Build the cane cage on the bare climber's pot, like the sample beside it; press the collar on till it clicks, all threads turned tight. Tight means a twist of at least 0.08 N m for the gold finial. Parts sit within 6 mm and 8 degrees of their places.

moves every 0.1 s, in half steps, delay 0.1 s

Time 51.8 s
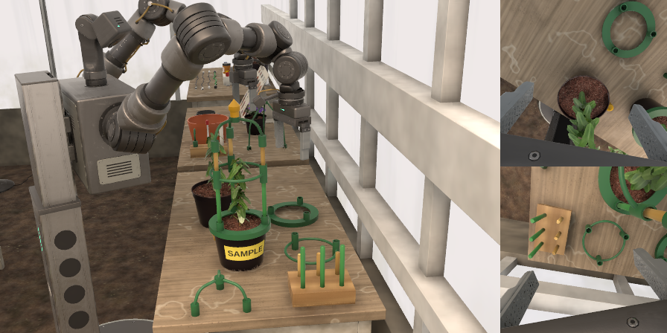C520 R519614581500600500453500588110e470533542 L488610696500600500547500412110e420528710

hold
R500496500 L500496500
R500484500e500486500 L500486500e500486500
R498470500e500470500 L500470500e500470500
R498456500e500456500 L498454500e500456500
R498446500e497450503 L498446500e498452499
R500444500e497450503 L498446500e498452499
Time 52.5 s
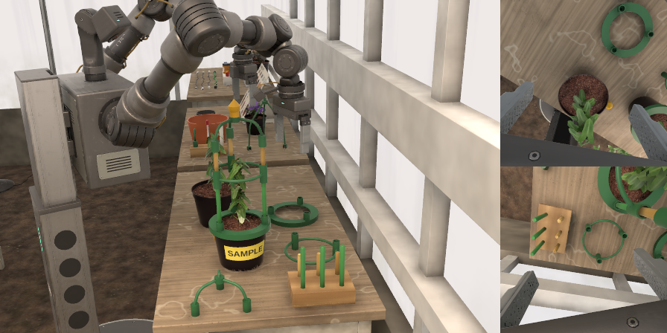C520 R519609581500600500453500588110e470528542 L488605696500600500547500412110e419523710

R500452500e498454500 L500452500e500456498
R500458500e500456500 L500456500e500456500
R500458500e502458500 L500458500e500456500
R500456500e500456500 L500456500e500456500
R500454500e500456500 L500454500e500454500
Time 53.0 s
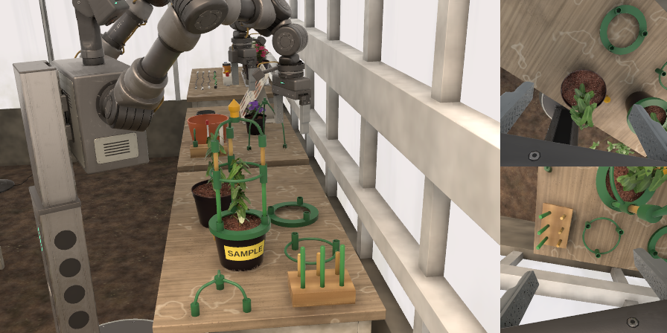C520 R519596581500600500453500588110e469516543 L488593696500600500547500412110e419512709

R498456500e500456500 L498456500e500456500
R498458500e502458500 L498458500e500456500
R500460500e502458500 L500460500e500458502
R500466500e505462497 L500466500e503460503
R500480500e505474497 L500480500e505472503
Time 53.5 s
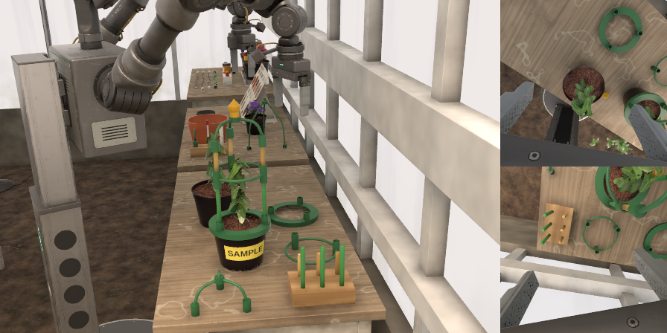C520 R519585581500600500453500588110e469505543 L488581696500600500547500412110e419500709

hold
hold
hold
hold
hold
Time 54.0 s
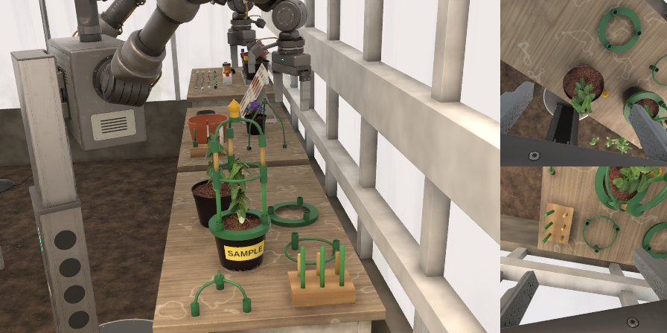C520 R519583581500600500453500588110e470502542 L488579696500600500547500412110e420497710

hold
R500498498
R500496494
R502494485501502498500
R502492475501502496500
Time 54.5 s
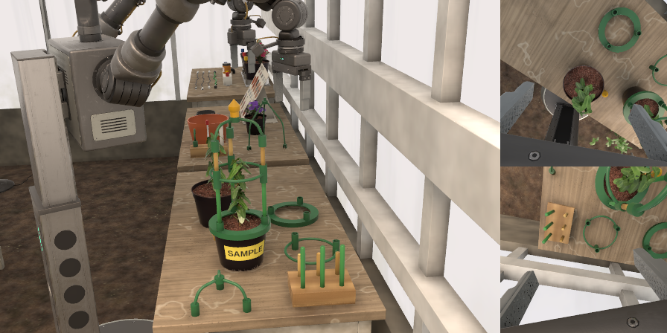C520 R519582580500600500453500588110e470502542 L488579696500600500547500412110e420497710

R500492467501502496500e478498479
R500490459500504494500e473498476
R500490451502504493500e469500468
R500490442502504493500e466504463
R499492436502504493500e463506460
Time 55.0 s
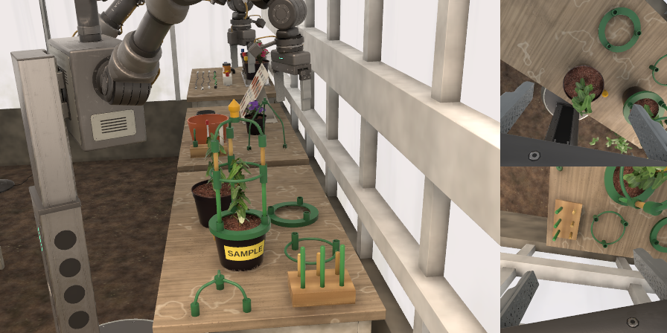C520 R520580570505600502456501590110e464502536 L488579696500600500547500412110e420497710

R495494431502506493500e460512454
R490498428504504493500e457516451
R488502427504504493500e452522448
R485508423504504493500e452528446
R481514424506504492500e452532446
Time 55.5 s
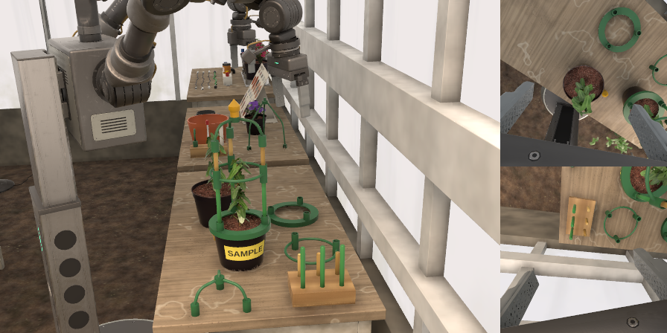C520 R518580552512599506459500591110e454506524 L488579696500600500547500412110e420497710

R480524427507502494500
R477532432507500494500
R476540436507498496500
R476548444509496496500
R478556452510494498500e468566452
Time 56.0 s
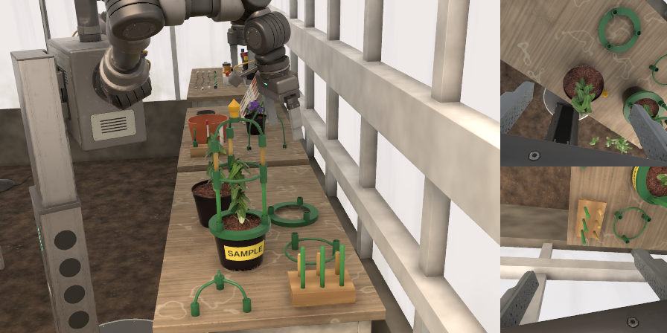C520 R513587535516598513460495591110e442516510 L488579696500600500547500412110e420497710

R477562465510492498500e474572455
R479566474510490498500e480574460
R482570486510486498500e485574467
R487572497510484498500e495578472
R492572508508482498500e502578477
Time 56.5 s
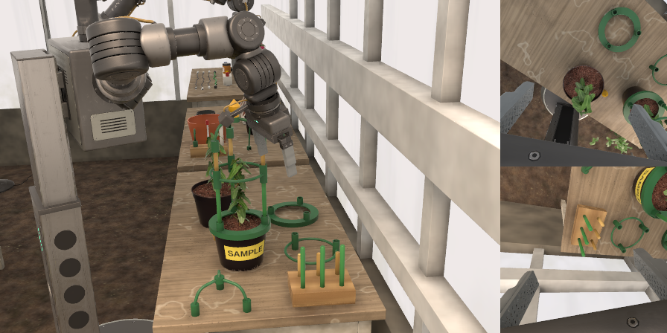C520 R508604528517596523451488586110e435534499 L488579696500600500547500412110e420497710

R494570516508480498500e508576482
R498568525508476498500e516570488
R502562533507474496500e521570493
R505558538505474497500e523566494
R506550542503472495500e527556500
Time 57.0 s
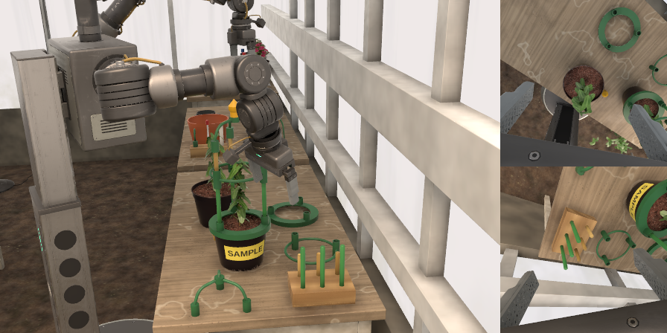C520 R507621533514593533435483574110e438553495 L488579696500600500547500412110e420497710

R508544541501472496500e532548504
R511538543500472494500e532544506
R513534542500472494500e535538508
R513528542500472494500e535528510
R514522538498474492500e532526513
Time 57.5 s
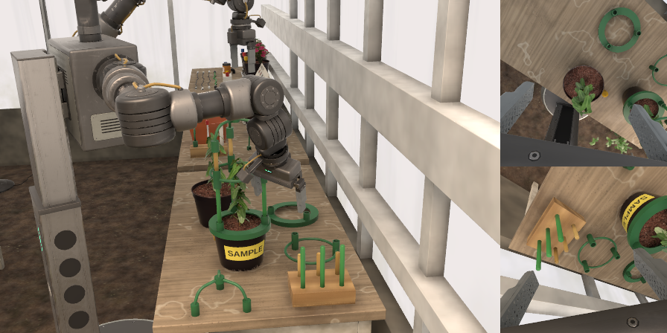C520 R510632544509592537418486555110e446565496 L488579696500600500547500412110e420497710

R515516535498474492500e534520512
R514512532496476493500e534514512
R513510528496478493500e532508511
R512506524496480493500e526510512
R511504520496482493500e521506509
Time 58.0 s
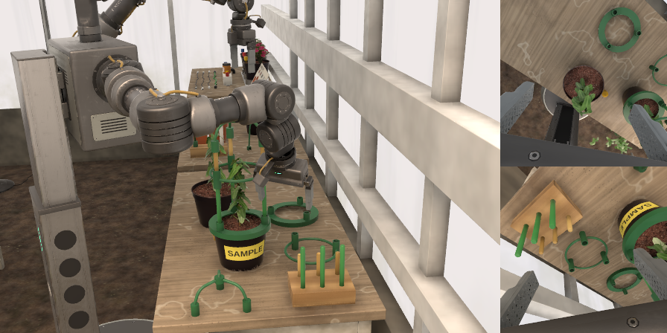C520 R513636552507593537407493536110e454570499 L488579696500600500547500412110e420497710

R511502518496484493500e523504509
R508502515495486495500e519502510
R509498512497488495500
R506500509497490497500
R503500505498492499500
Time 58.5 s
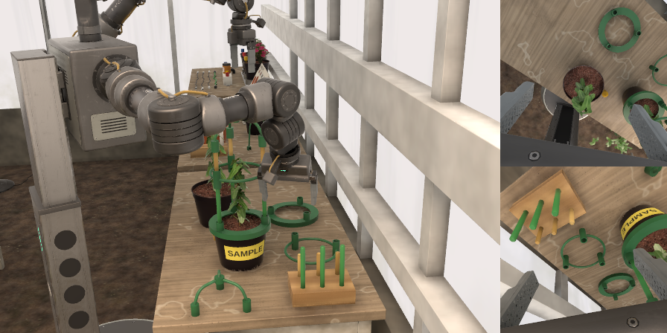C520 R516636556507594534403499524110e459571501 L488579696500600500547500412110e420497710

R503500503498496499500
R500500502500498498500
hold
hold
hold
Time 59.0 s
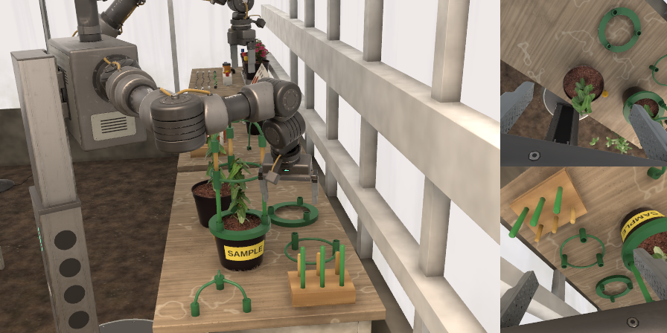C520 R516637556507594534402500521110e460570502 L488579696500600500547500412110e420497710

E507500
E529500
E562500
E593500
E612500
E610500
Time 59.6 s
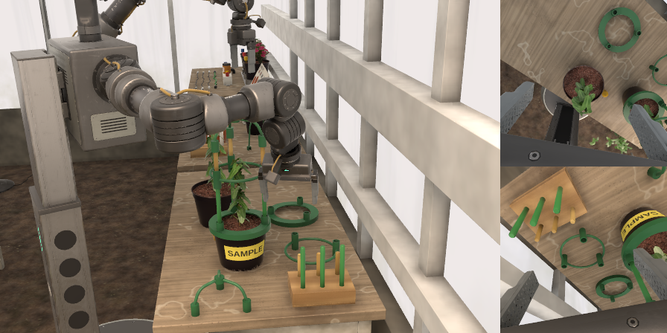C520 R516637556507594534402500521110e460570502 L488579696500600500547500412110e420497710

E588500
hold
hold
hold
hold
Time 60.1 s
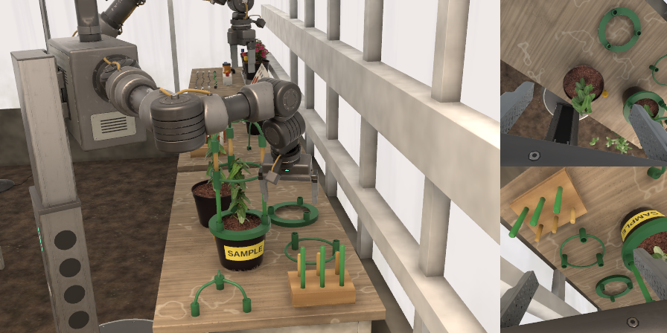C520 R516637556507594534402500521110e460570502 L488579696500600500547500412110e420497710

hold
hold
hold
L499500502500454500500
L499500502500408500500
L500500500500384500500
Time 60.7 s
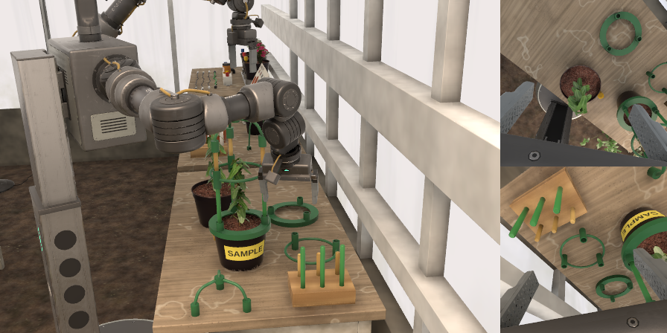C520 R516637556507594534402500521110e460570502 L488579696500600500563500422110e420497710

L500500500500382500500
L500500500500382500500
L500498500500382500500
L500500500500382500500
L499500502500382500500
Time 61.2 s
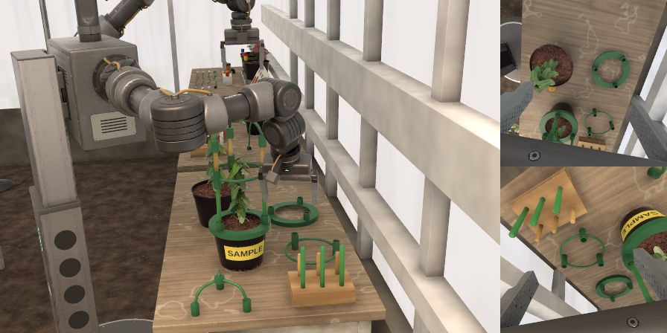C520 R516637556507594534402500521110e460570502 L488579696500600500599500514110e424501715

L499500502500382500500
L499500502500382500500e508512507
L498500499500382500500e502504501
L498500499500382500500e499498497
L498500499500382500500e499496497
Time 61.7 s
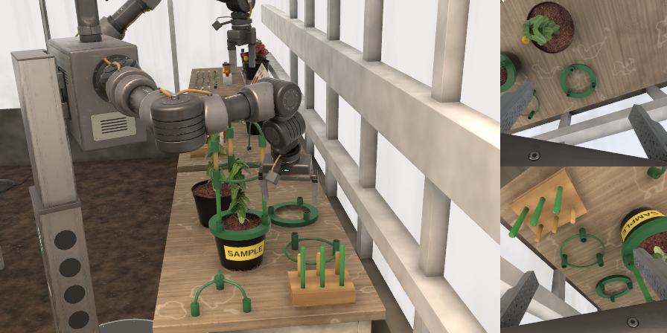C520 R516637556507594534402500521110e460570502 L488579696500600500539500592110e426505717

L500500500500382500500e499498497
L500500500500382500500e502502501
L498502504500388500460e502502505
L493514517497420501460
L486528535494454500460
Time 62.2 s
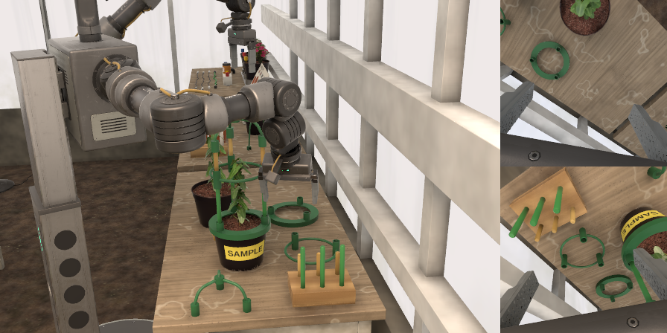C520 R516637556507594534402500521110e460570502 L488579697500600500444500583110e426505717

L479544558491468501500
L473554573487466501460
L470560580487464501470
L470560580487464499500
L470562579487462499500
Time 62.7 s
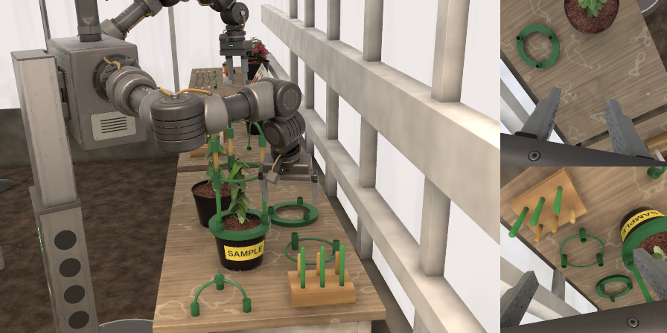C520 R516636556507594534402500521110e460570502 L482592712501600491421506561050e424513740

L471562577487462501500e461550596
L472562579487462501500e456550588
L471562581487462501500
L471560581487462501500
L471562581487462501500
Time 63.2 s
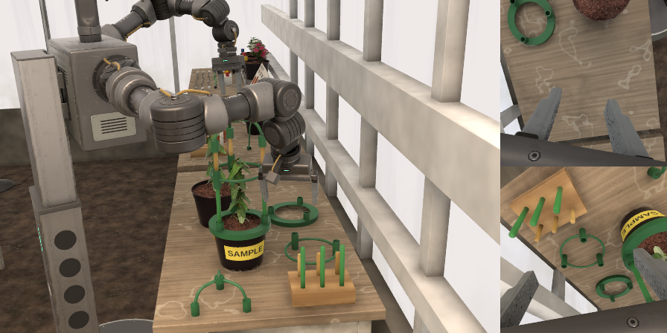C520 R516637556507594534402500521110e460571502 L475607732505598480405511530050e414526764

L470560579487462499500
L472562579487462499500
L472560579487462499500
L472560579487462501500e445548545
L473560582487460501500
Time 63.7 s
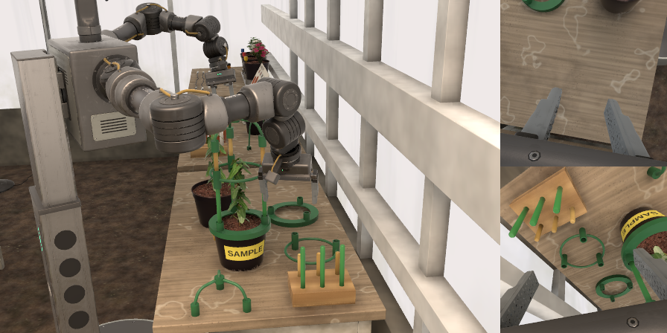C520 R516637556507594534402500521110e460570502 L468623752513595472401513495050e400541781

L474560580487462499500
L471562581487462499500
L471562581489462500500
L473560582487462501500
L474560580487462501500
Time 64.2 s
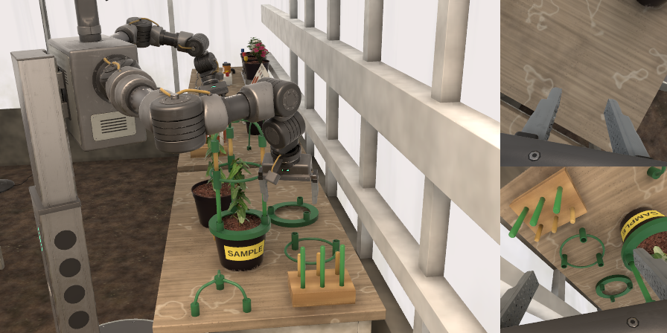C520 R516636556507594534402500521110e460570502 L461639773523592468408510461050e386554790

L476560581487462499500
L474560580489462500500
L473560582489462500500
L475558578489464500500
L479548563489470500500e488528504
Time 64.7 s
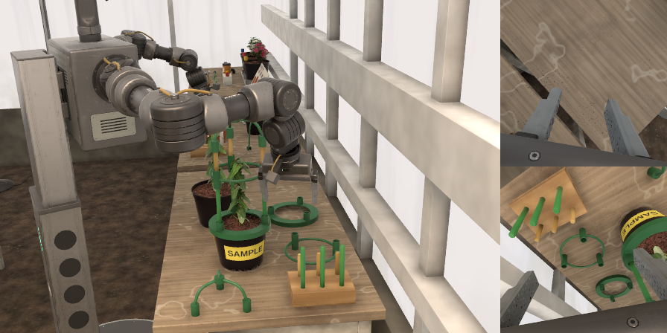C520 R516636556507594534402500521110e460570502 L454654794534588467426503433050e377567794

L486532544494478500500e491518501
L493516523498488499500
hold
L500500500500500500500
hold
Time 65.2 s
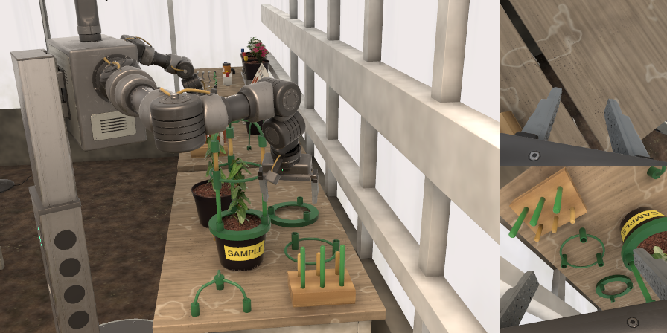C520 R516637556507594534402500521110e460570502 L451660801538587468436500424050e374572794

hold
B500500497
B499500490
B497500478
R499500497 B496500465
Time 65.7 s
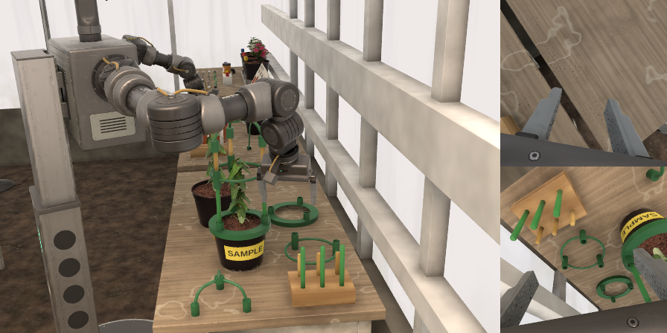C520 R515636554508594533403500523110e458570501 L454660800538587467434500425050e376572794

R498500495 L501498496 B495500453
B494500444
B493500436
R499500498 L500498498 B493501430
B492501424
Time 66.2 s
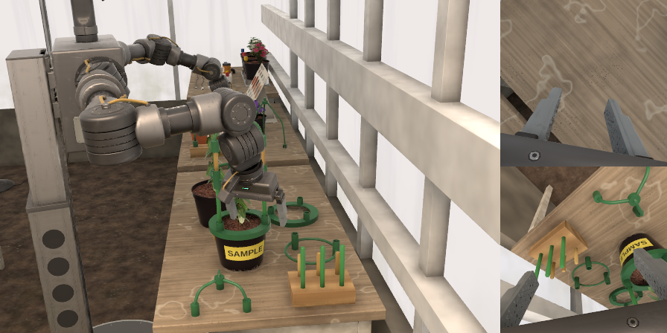C520 R494637526514594531409500541110e431570487 L482660779531587461421500439050e401572790

B491501421
L500500500 B491501420
R498498500 L500500500 B491501419
B492501421
B492501425
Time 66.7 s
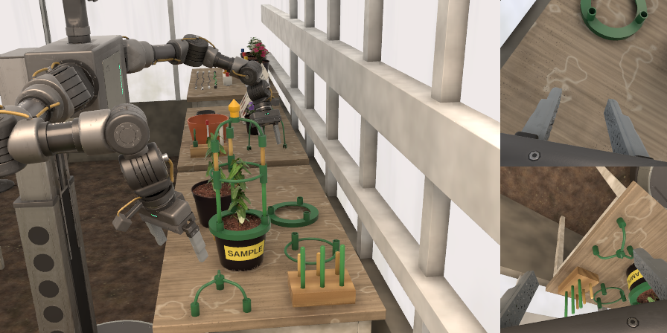C520 R453636494523594526424500565110e382570474 L514660740518587453407500464050e439572773

B493501432
B493501439
R500500502 L499500502 B494500449
B495500459
L499500504 B497500469
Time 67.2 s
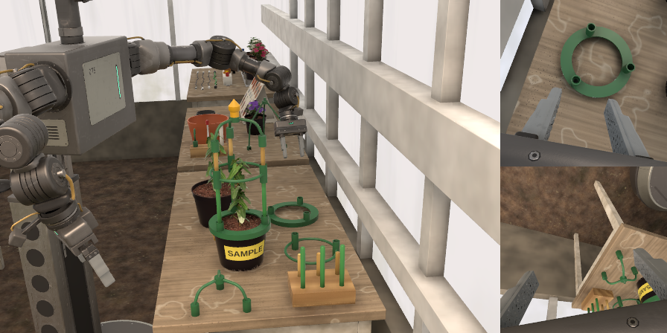C520 R415637478528594520441500581110e340570475 L530660704507587451401500486050e467572751

R503498501 B498500480
R504500500 L501500504
R505500502 L500502504
hold
hold
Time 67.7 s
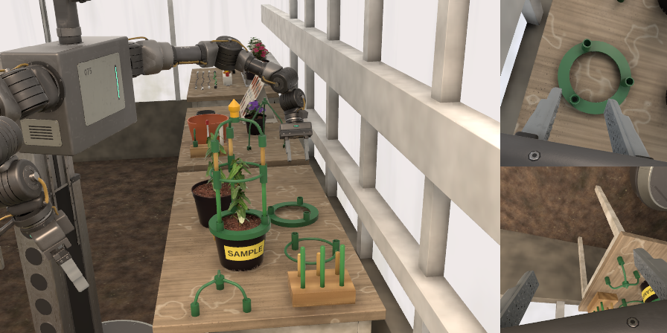C520 R408637476529594519445500583110e329570476 L533660697505587450400500491050e473572745

hold
L499502498
L502518499
L504540498
L506566498
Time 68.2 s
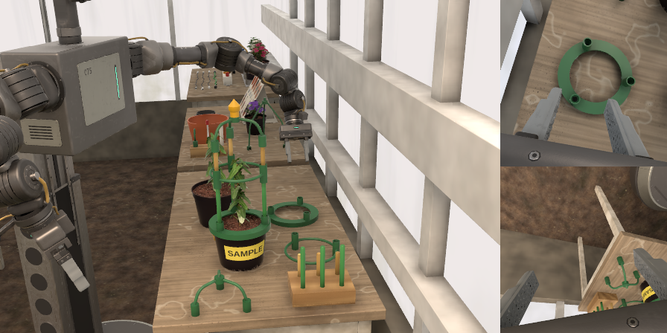C520 R408637476529594519445500583110e329570476 L533662697505587450400500491050e473572745

L506584498500502500500
L506590498
L505584496
L503570497
L502550499
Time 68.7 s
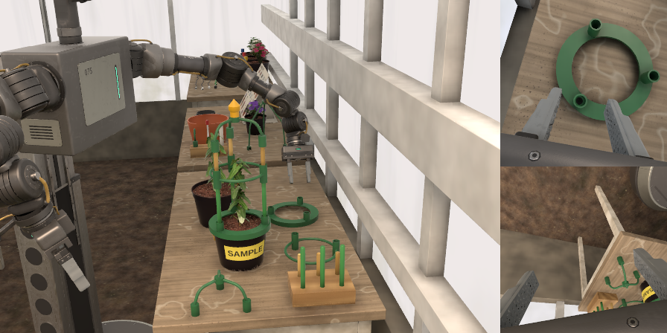C520 R408637476529594519445500583110e329570476 L534683696504587450400500492050e476585737

L503524501
hold
hold
hold
L497514497
L495528493
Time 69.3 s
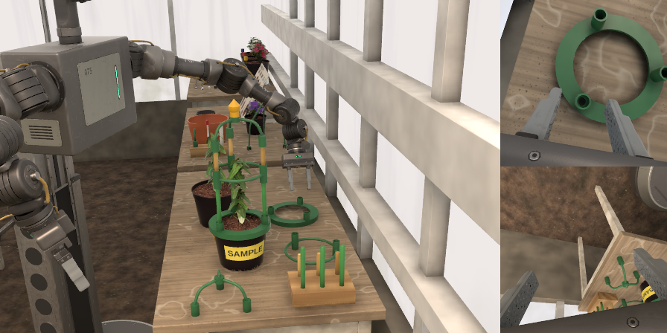C520 R408637476529594519445500583110e329570476 L534687696504587450400500491050e476590733

L495540493
L500542496
L500538500
L500528500500500500460
L500516500500500500460
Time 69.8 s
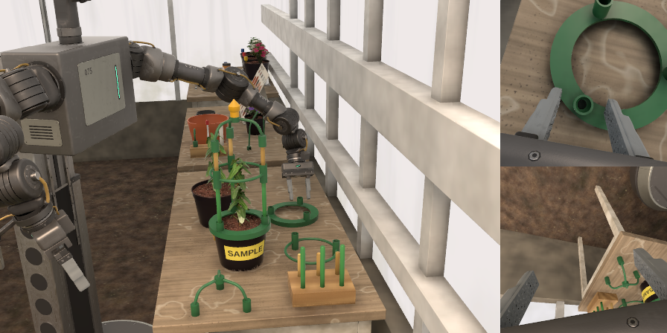C520 R408637476529594519445500583110e329570476 L534697695504587450400500491050e476597728

L500508500500500500460
L501504502500500500466
hold
L498502501
hold
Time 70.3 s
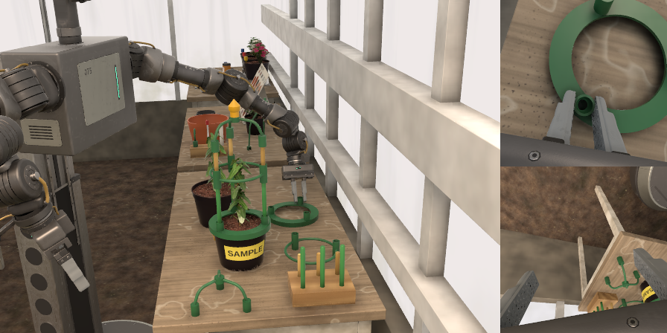C520 R408637476529594519445500583110e329570476 L534698695504587450400500492021e476599726

hold
hold
L500502500
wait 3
L500478500
L500452500
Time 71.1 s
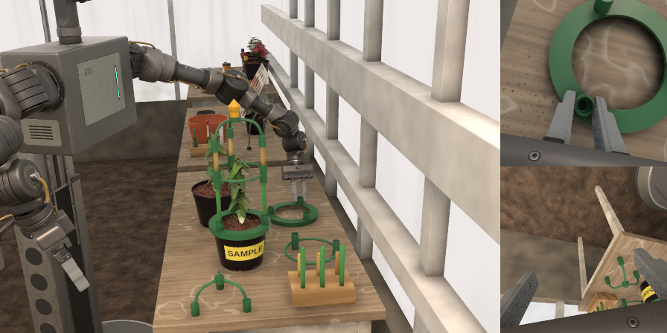C520 R408637476529594519445500583110e329570476 L534698695504587450400500492021e476599726

L500416500
R500500504500500500460 L493398499500502500500e497418555
R508504525502498499460 L491384499
R520508548501496497460 L488386498500504500500
R532512578503494497460 L491386499
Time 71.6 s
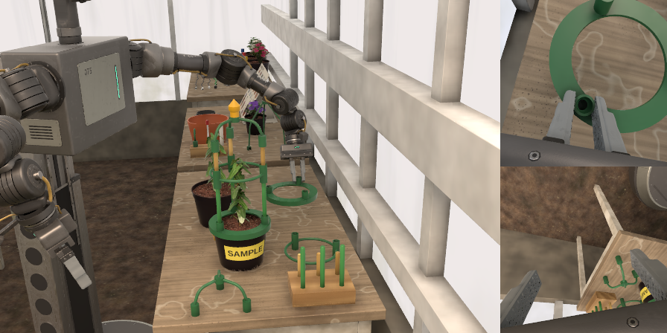C520 R409637479529594520444500583096e330570476 L532676695504587451400501492021e475583738

R540512598503494497460 L491386499498504501500
R545514609505492496460 L491386499499504503500
R545516611505492496460 L488384498499504503500
R545516609507492495460 L486386497498504501500e482436520
R544516612507492495469 L483386496498504501500
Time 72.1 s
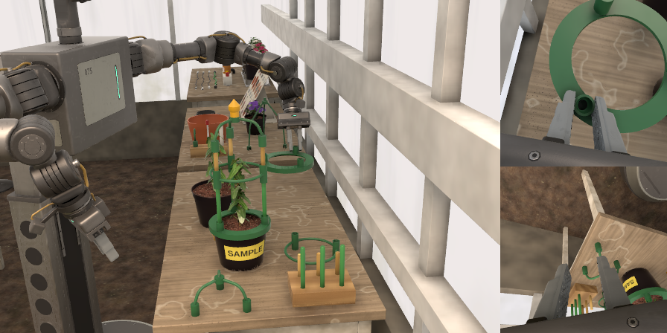C520 R420641504530592524439499579024e338567474 L530647695503587451400500495021e471567747

R544516612505492496500 L472390496
R544516614505492496500e602484495 L459396495500504500500
R544516612504492494500e608484499 L442408496500504500500
R544514612504492494500 L426416494499504503500
R539514611505492496500 L410430491499504503500
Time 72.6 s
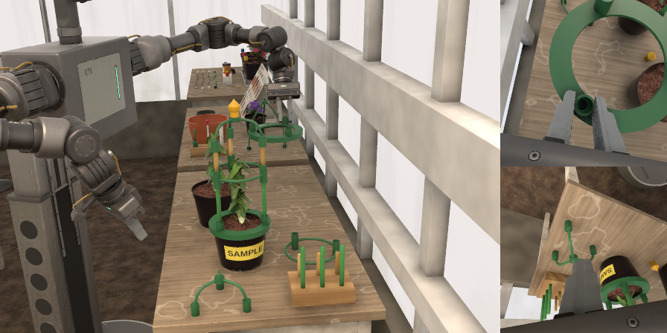C520 R431645532532590530434499575000e362562472 L520621694502587451400501498021e464554755

R536516615507492495500 L399446491499506503500
R532516616506490493500e627510535 L393464492
R531516617504490494500 L388474490498504501500e441504546
R527514614505492496500 L388480490498504501500
R524514618505492496500 L388484490
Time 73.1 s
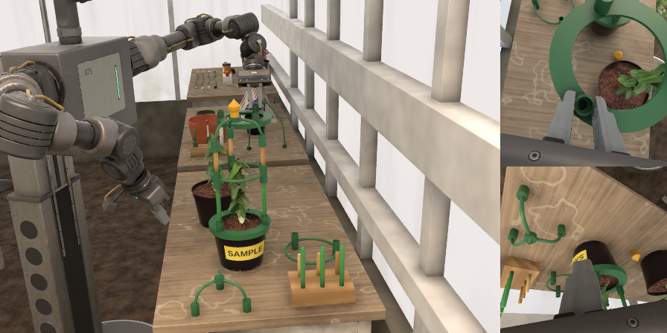C520 R439649561533588535428499570000e395564480 L494610691500587451400501501021e450553767

R518516618505492496500 L390500491499504503500
R515516617505492496500 L401522491
R514516618505492496500e607526592 L433560495499504503500
R512516620504492494500e601528604 L469592498
R510516619504492494500e590528608 L493612499
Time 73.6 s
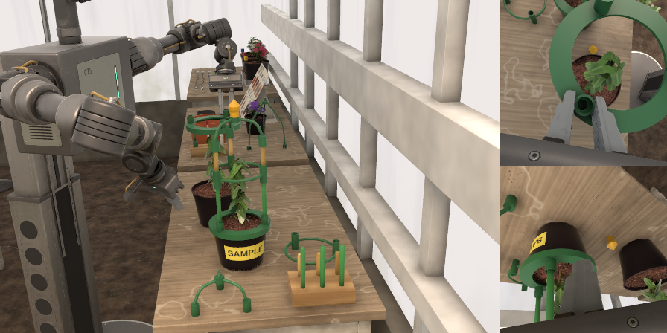C520 R443653590533585541424499564000e424570500 L472617690499587451400501504021e439558775

R508516620507492495500e575528610 L500614500
R507516618505492496500e567530611 L500614500
R505514617505492496500e555528614 L498612501
R503514618505492496500e545530611 L500610500
R504516620505492496500e536532610 L501606502
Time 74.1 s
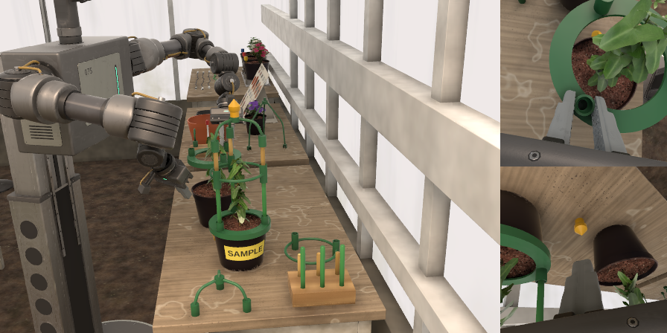C520 R445657621533582547419499559000e443577528 L471645689498587450400500504021e441565774

R506516614505492496500e523532605 L501586502
R506514610505492496500e516530597 L501564502
R502512590505494496500e510522578 L500534500
R501508566503496497500e505518559
R500504532
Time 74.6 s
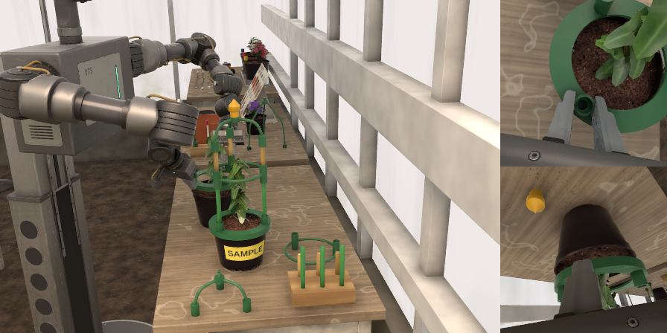C520 R447661647533579552416500554000e450585554 L472662690498587450400500504021e446570771

R500500511
hold
hold
hold
hold
L498504496
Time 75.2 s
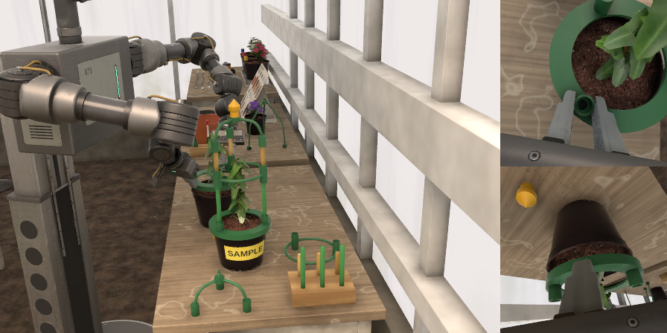C520 R447661650533579552415500553000e450586558 L472662690498587450400500504021e446570771

R501500502 L499508492
R511502515 L500510494
R518506529 L500510496
R524510538 L500514500
R521516537 L498518501
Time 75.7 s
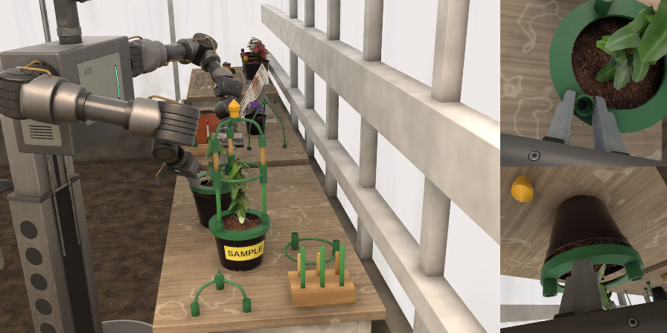C520 R449662654533579552415500553000e450586560 L472664688498587450400500504021e448571770

R517522525 L498520501
R511526515e497516514 L499518498
R504526505 L499516498
R501524502 L500514500
L500508500
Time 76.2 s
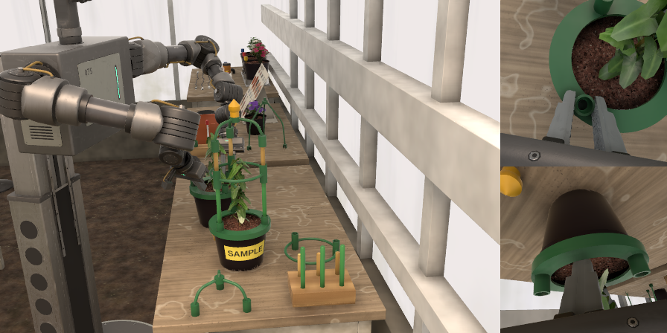C520 R452668659533579552415500553000e449591565 L471669689498587450400500504021e449573769

R500506500
hold
hold
hold
R500508500 L500504500
R499516498 L500508500
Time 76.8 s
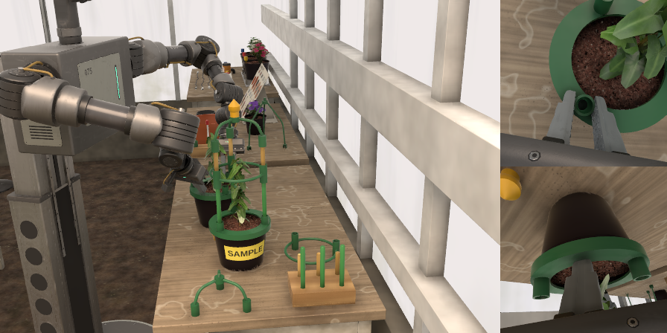C520 R452670659533579552415500553000e449592565 L471670689498587450400500504021e449573769

R499518498 L500512500
R500518500 L500516500
R500522500 L500520500
R500526500 L500524500
R500528500
